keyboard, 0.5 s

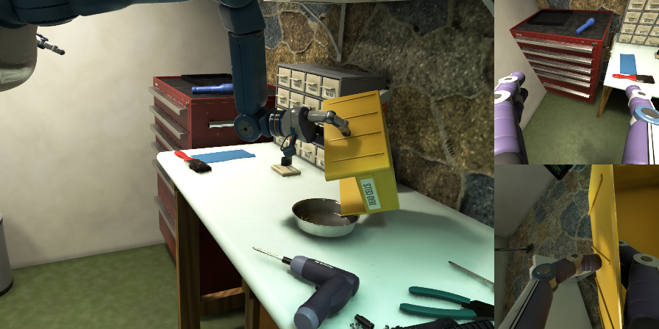R 216 197 852, 84 -11 -54, 42 76 50, 0, tips 0 19 124, 12 35 148, -12 37 147. L -595 86 1351, 62 47 63, 66 12 -74, 126, tips 0 75 145, 12 -74 147, -12 -74 147. Camera 441, 1 32 95, 100 -3 0

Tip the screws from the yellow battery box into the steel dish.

R> a11 f2 w4 l2
